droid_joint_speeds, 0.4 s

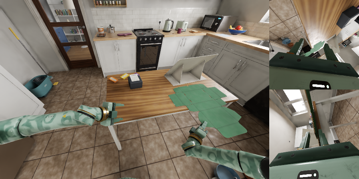R joints 45 43 -100 78 7 -120 89, 483 -430 6, 75 -67 0, 0 -1 -100, 30. L joints 52 56 -74 131 42 -57 -3, 444 116 136, 56 -50 -66, 76 0 64, 70. Torso joints 314. Base. Camera 158 8 596, 73 7 -68, 10 -100 0

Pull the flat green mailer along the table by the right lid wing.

[0.08, -0.01, -0.04, -0.13, -0.04, 0.18, -0.05, 0.73, 0.00, 0.00, 0.00, 0.00, 0.00, 0.00, 0.00, 0.36, 0.000, 0.000, 0.000, 0.000]
